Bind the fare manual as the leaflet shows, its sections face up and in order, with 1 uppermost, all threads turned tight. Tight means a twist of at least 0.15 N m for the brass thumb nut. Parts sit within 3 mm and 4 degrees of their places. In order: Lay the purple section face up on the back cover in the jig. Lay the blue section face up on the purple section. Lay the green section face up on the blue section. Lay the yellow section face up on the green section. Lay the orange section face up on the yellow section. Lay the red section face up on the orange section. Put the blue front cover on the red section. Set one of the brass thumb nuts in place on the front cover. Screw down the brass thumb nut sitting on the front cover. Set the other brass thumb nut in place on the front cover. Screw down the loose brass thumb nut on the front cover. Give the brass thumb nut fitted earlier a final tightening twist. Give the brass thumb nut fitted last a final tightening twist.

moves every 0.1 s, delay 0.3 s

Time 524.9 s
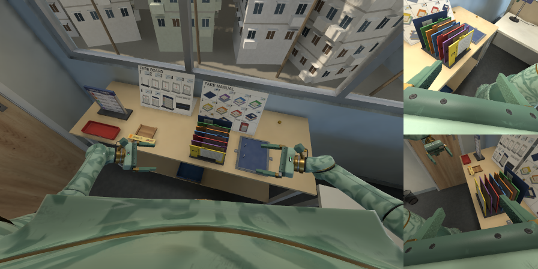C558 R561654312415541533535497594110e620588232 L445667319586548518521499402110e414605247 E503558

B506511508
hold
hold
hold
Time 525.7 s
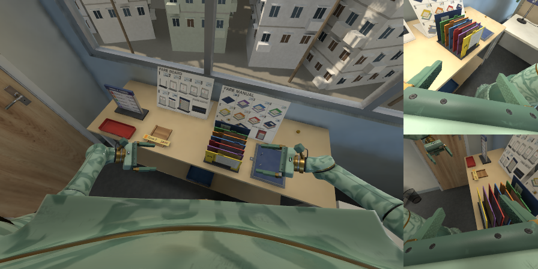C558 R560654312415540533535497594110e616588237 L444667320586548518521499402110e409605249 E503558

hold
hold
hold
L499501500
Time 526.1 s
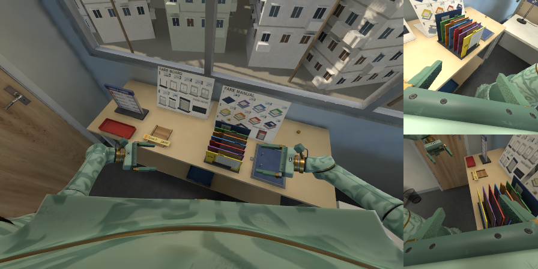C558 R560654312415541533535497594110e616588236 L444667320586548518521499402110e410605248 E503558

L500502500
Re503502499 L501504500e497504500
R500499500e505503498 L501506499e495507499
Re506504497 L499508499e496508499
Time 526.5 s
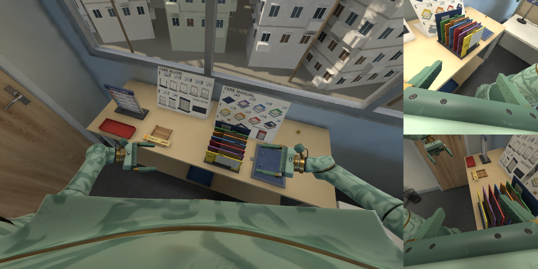C558 R561654312415541533535497594110e617588236 L445668320586548518521499402110e411605248 E503558

Re506504498 L499509500e497509500
R500499500e507505498 L500511500e497511500
Re507505497 L500513500e498512500
Re507506497 L500514500e498514500
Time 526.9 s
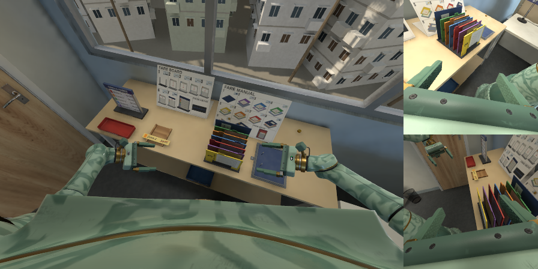C558 R560650312415541533535497593110e618586235 L444667319586548518521499402110e409604248 E503558

Re508507497 L500516500e498516500
Re509507497 L500517500e497517500
Re509507498 L500518500e497518500
Re509507498 L500520500e498519500
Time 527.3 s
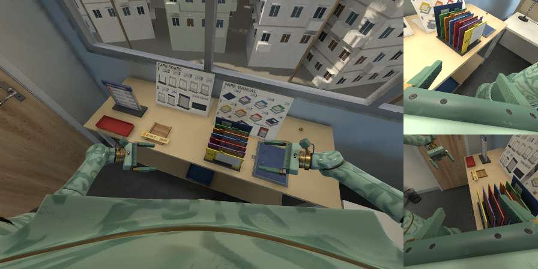C558 R561645312415541533535497593110e621583234 L444667319586548518521499402110e408604248 E503558

R500499500e509508498 L500520500e498520500
Re508508498 L500520500e498520500
Re508507499 L500521499e499520501
R499499500e508507499 L499522499e499519502
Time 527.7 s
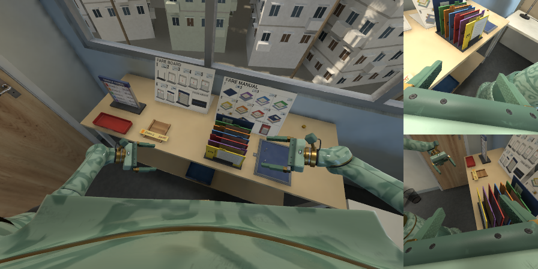C558 R561635312415541534535497593110e625576233 L445667319586548518521499402110e407602248 E503558

Re507507499 L499523500e499519502
Re507507499 L500522500e499520502
Re507506500 L500522500e499520501
Re507506500 L500522500e499520501
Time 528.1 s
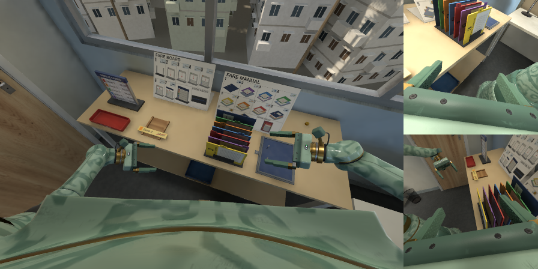C558 R560626311415541533535497593110e629570232 L444668319586548518521499402110e407602248 E503558

Re506506500 L500521499e499520500
Re506506500 L500519499e498520499
Re506506500 L500519500e498519500
Re505505500 L500519500e498519500
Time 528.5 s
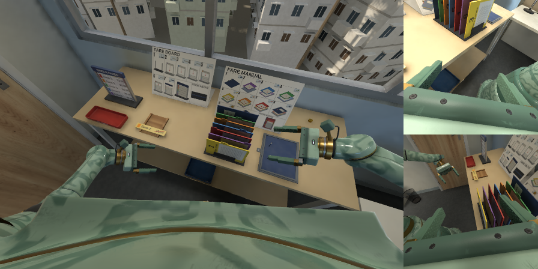C558 R560617311415541534536497593110e632564231 L444669318586548518521499402110e406602248 E503558

Re505504501 L500518500e497519499
Re505504501 L500516499e496519498
R499500499e504504501 L500515500e495518497
Re504503501 L500514500e496516498
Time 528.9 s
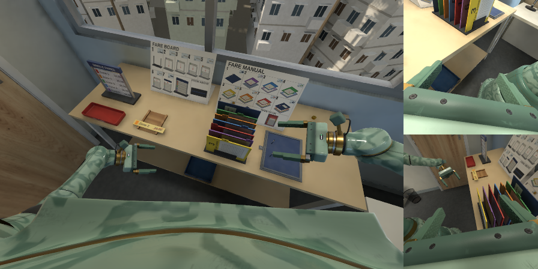C558 R561608310415541534536497593110e635557231 L444669318586548518521499402110e405602248 E503558

Re503502501 L500512500e497513499
Re502502501 L500510500e498510500
L500508500e499508501
L500506500e499506501
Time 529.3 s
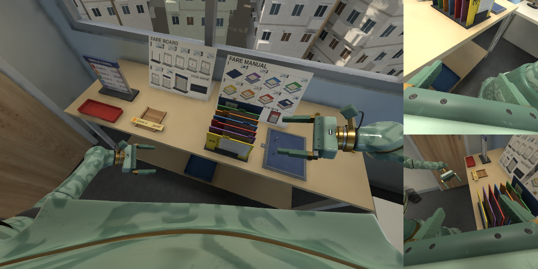C558 R560600309415541534536497593110e637550230 L444667317586548518521499402110e404602246 E503558

L499505500e499504501
R500501500 Le499502501
L500501500
hold
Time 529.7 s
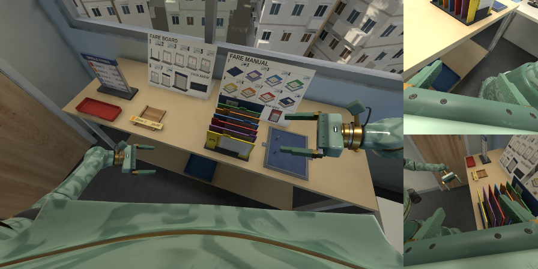C558 R560597308415541534536497593110e637547230 L444667316586548518521499402110e403602245 E503558

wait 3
R499499500 L500501499
Re501500501 L500503499e498503500
L500505500e497505500
Re501499501 L500507500e498507500
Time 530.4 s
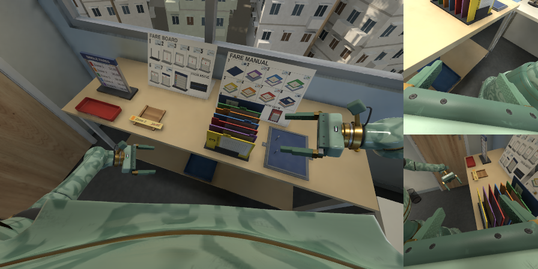C558 R560597308415541534536497593110e638547230 L444667316586548518521499402110e403602245 E503558

Re501498502 L500508500e499508500
Re502498502 L500510500e498510500
Re502496502 L500512500e498512501
Re501495503 L500514500e498513500
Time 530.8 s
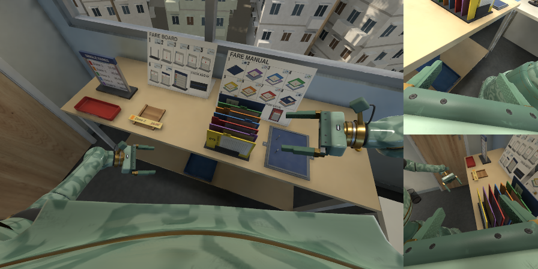C558 R560594308415541534536497593110e638544230 L444667316586548518521499402110e402601245 E503558

R500499500501499500500e501494504 L500515500e498514500
Re500493504 L499516499e498516500
R499499499e499492504 L499517499e498517500
Re499494503 L500519500e498519500
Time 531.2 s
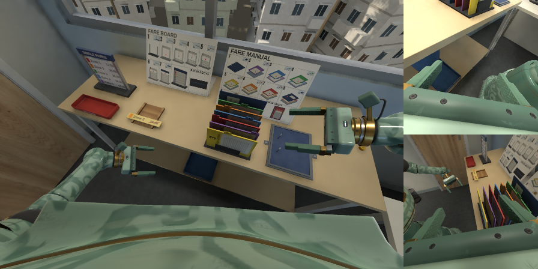C558 R560589307415541534536497593110e639537230 L444667315586548518521499402110e401601244 E503558

Re498496501 L500520500e498520500
Re497498500 L500521500e498520501
Re497499499 L500521500e498520501
Re496501498 L500521500e499520501
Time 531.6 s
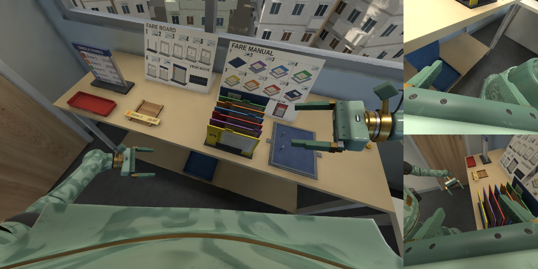C558 R560581305415541533535497594110e638526230 L444667313586548518521499402110e400601243 E503558

Re496502497 L500522500e499520501
Re495503497 L500522500e499520502
Re495503496 L500523499e499520502
Re495504496 L500521499e498519501
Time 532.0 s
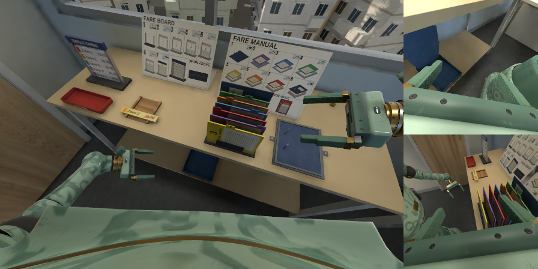C558 R560572303415541534535496593110e637516227 L444668310586548518521499402110e399601241 E503558

Re495505496 L500520500e498519501
Re494506495 L500520500e498519501
Re494506495 L500519500e497519500
R499500500e493507495 L500519499e497519500
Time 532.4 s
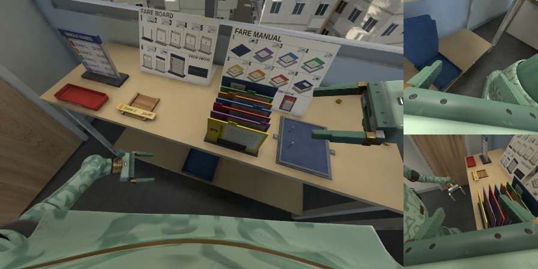C558 R560563300415541534535496593110e634508222 L444669308586548518521499402110e399600239 E503558

Re493508495 L500518500e497519500
Re493508494 L500517500e496518500
R500500499e492508494 L500516500e495517500
Re492509494 L500515500e495517499
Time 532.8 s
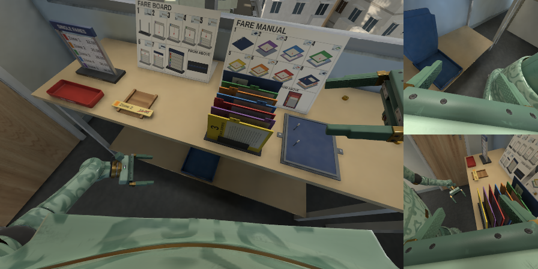C558 R560554297415541534535496593110e631502217 L444669304586548518521499402110e397600235 E503558

R500501500e493509496 L500514499e496515500
Re495507497 L500512500e497511501
Re496506498 L500510500e498509502
R500500499499500500500e497506498 L500508500e498508501
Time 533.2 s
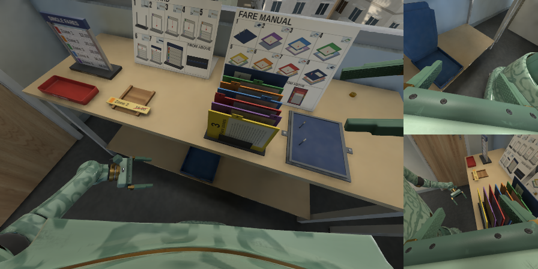C558 R560545293415541534535496593110e627496210 L444667301586548518521499402110e395599232 E503558

R500501500e498505499 L500507500e499506501
Re498503500 L499505500e499504501
Le499502501
hold
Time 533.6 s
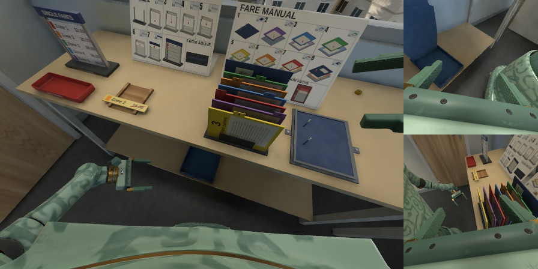C558 R560540291415541534535497593110e625493206 L444666299586548518521499402110e394598230 E503558

hold
hold
E490496
E465487
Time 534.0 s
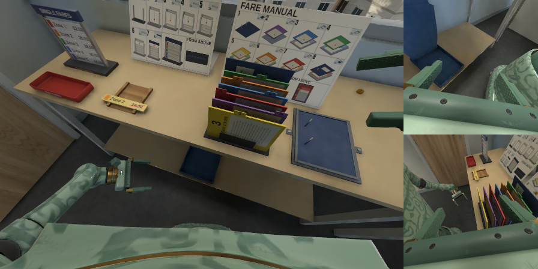C558 R560538290415541533535497593110e625493206 L443666298586548518521499402110e393597229 E503558

E433475
E403464
E387458
E388459
E407466
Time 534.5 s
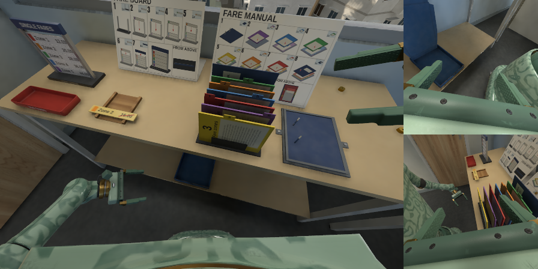C556 R551540296412541523524497597110e626494221 L435667290583548528533499405110e394598215 E496556

E441478
hold
hold
hold
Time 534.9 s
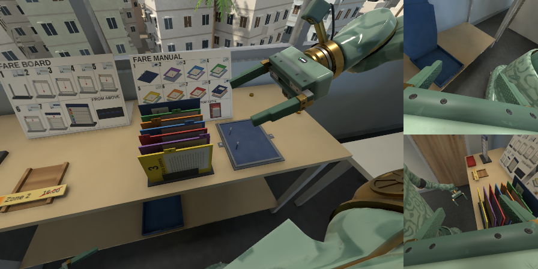C546 R515544310411541480477497597110e616498276 L414672251561548563572499431110e411603166 E469546

hold
hold
hold
hold
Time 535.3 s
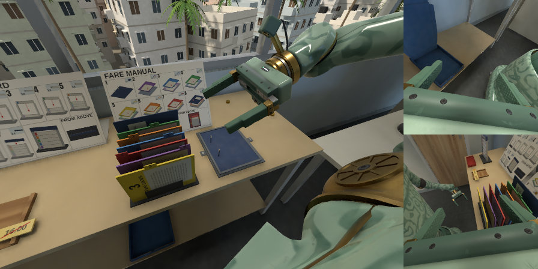C544 R506545310413541471467497594110e610499287 L412673242554548569579499438110e418604157 E463543

R500501499500499500500
R499503497500496500500e500506507
R498507495500493499500e501513515
R497511494500490498500e501520522
R496514493501488497500e500527527
R496518495501488497500e499535530
R496521499502489496500e498542531 L500500500
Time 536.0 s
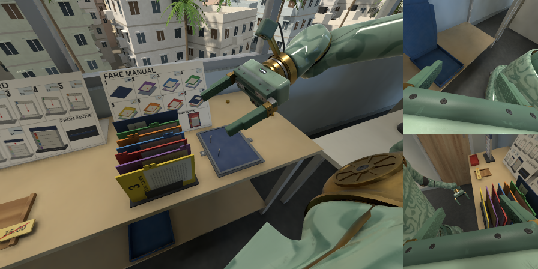C544 R505546309416541466462497592110e610502291 L412672242554548569579499438110e418603157 E463543

R496524505503491496500e497548529
R495526511504494497500e495552525
R494528518505499497500e494558520
R494529523504504496500e493559513
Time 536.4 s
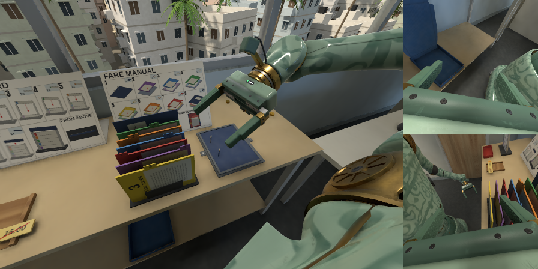C544 R503554307425546452445498584110e610517304 L412672242554548569579499438110e418603157 E463543

R494528526503508496500e491555507
R495528529502511497500e491552501
R497525528502512497500e492545497
R499522524501512497500e492537495
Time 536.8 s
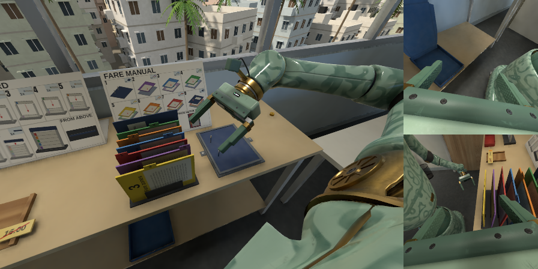C544 R501566314429552453443496582110e607542313 L412672242554548569579499438110e418604157 E463543

R500518519500511497500e494527494
R501513513499508498500e496518495
R501506507500504499500e498509498
hold
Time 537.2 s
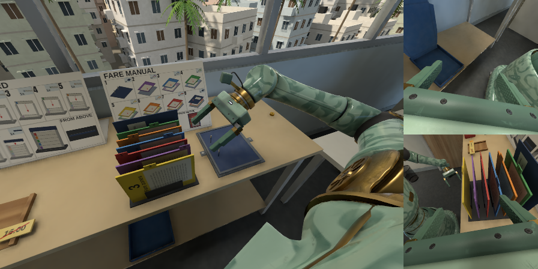C544 R499578326425556466457497590110e603562311 L412672242554548569579499438110e418603157 E463543

hold
hold
hold
hold
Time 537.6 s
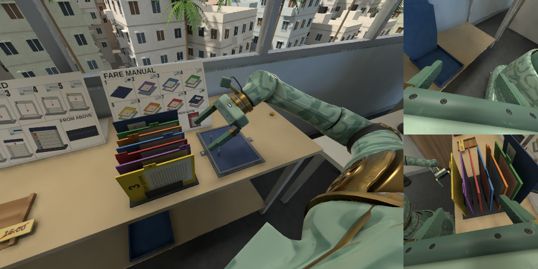C544 R499581330423557471464499593110e602567310 L412672242554548569579499438110e418603157 E463543

R499501498500500500460
R497502497500500500460
R495504496499500500460
R494505495499500500460
R493506494500500500460
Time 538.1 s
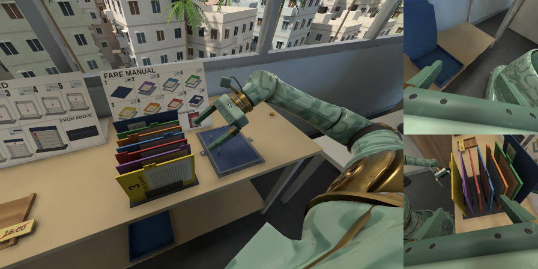C544 R499581330423557471464499593099e602567310 L412672242554548569579499438110e418603157 E463543

R492508492
R490509491499500500500
R488511490
R481516489
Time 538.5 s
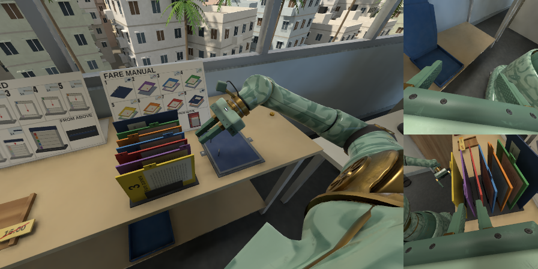C544 R497584327423557471464500593022e601569310 L412672242554548569579499438110e418603157 E463543

R474519489
R477516491500500500497
R486511494
R494505497
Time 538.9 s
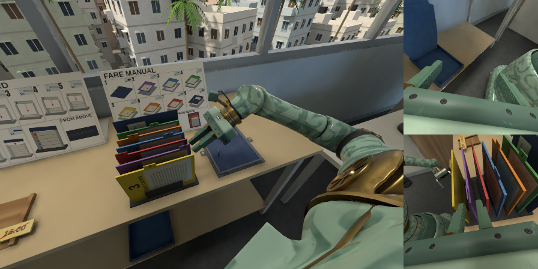C544 R490589323424557470464501593022e597574311 L412672242554548569579499438110e417603157 E463543

hold
hold
R500500500500500500481
hold
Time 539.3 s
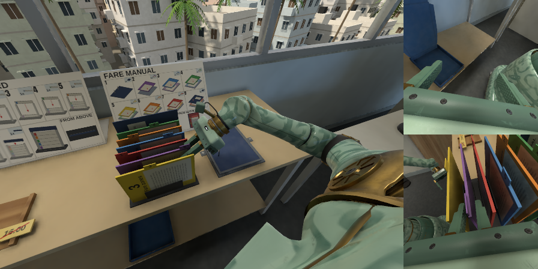C544 R483595320424557470464501593019e592579312 L412672242554548569579499438110e418603157 E463543

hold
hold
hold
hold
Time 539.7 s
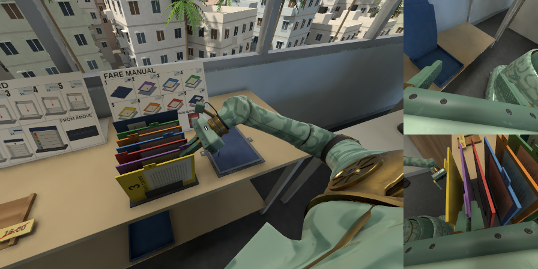C544 R483595321424557470464500593005e592579312 L412672242554548569579499438110e418603157 E463543

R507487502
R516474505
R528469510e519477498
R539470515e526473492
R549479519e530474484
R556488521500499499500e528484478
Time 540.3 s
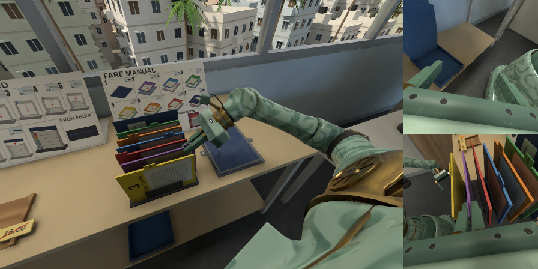C544 R488587322424557470464500593006e594575313 L412672242554548569579499438110e418603157 E463543

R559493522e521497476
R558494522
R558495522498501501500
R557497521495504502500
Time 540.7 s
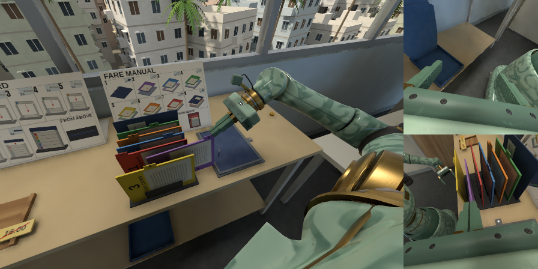C544 R507580330424557470464500593001e607566306 L412672242554548569579499438110e418604157 E463543

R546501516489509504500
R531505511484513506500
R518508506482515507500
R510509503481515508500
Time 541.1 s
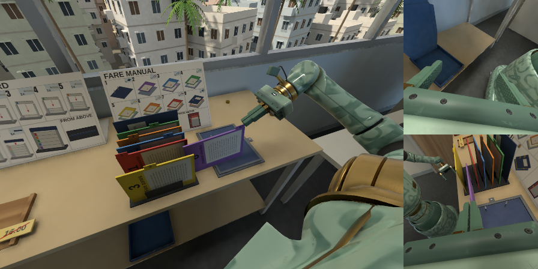C544 R535578341421553471469504595001e612568297 L412673242554548569579499438110e418604157 E463543

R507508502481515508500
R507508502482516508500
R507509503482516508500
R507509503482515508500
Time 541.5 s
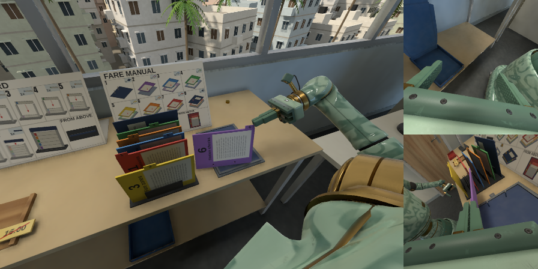C544 R542581343410537477488529595001e612576289 L412673242554548569579499438110e418604157 E463543

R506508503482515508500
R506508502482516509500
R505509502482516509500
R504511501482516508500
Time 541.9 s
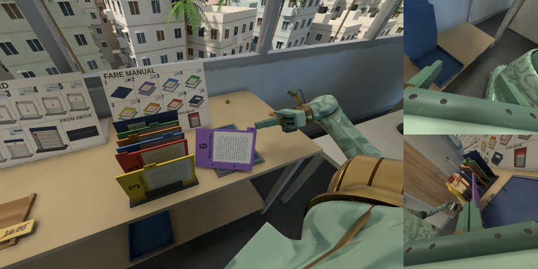C544 R545585345403521492505554584001e610585280 L412673242554548569579499438110e418604157 E463543

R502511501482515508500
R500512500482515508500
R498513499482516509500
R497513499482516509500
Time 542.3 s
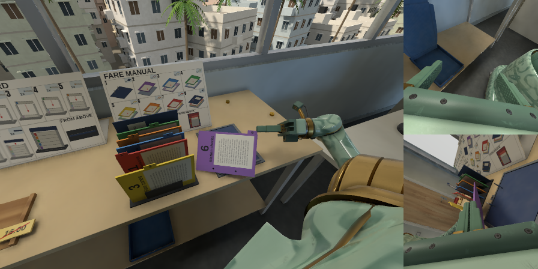C544 R547589346401509512515576563001e605594269 L412673242554548569579499438110e418604157 E463543

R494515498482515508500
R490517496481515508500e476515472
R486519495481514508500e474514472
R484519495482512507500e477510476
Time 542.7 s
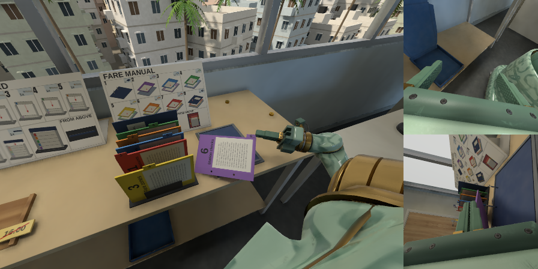C544 R547595346406503534516592537002e597602257 L411672242554548569579499438110e417604157 E463543

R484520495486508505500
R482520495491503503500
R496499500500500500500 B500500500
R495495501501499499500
